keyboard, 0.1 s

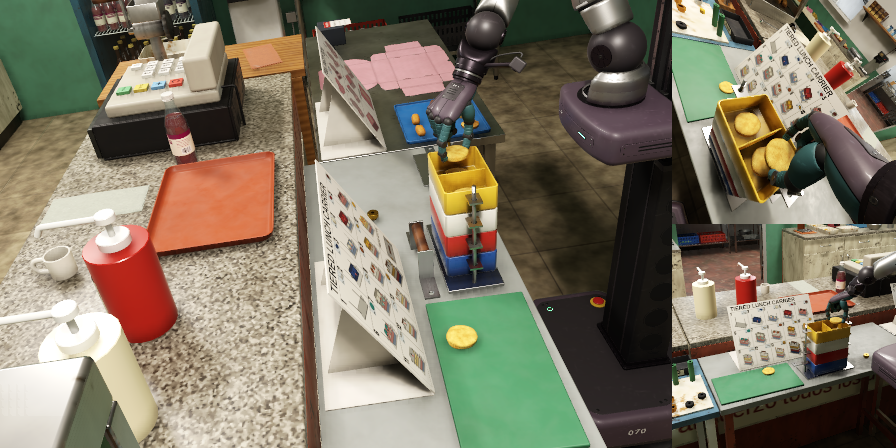R 164 628 1136, 1 100 -1, -77 0 -63, 33, tips 15 15 125, 15 80 125, 6 45 62, -10 42 56, -22 42 51. Base. Camera 872, -7 56 82, 99 13 0

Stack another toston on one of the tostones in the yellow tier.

> f10 x15
